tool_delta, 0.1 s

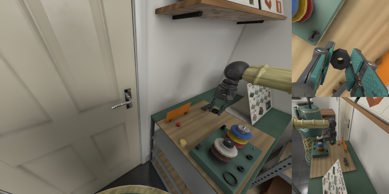R 412 378 435, 1 100 1, -75 0 67, 32. Camera 561, 0 56 83, 100 0 0

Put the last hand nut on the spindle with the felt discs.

R514472481500501462490
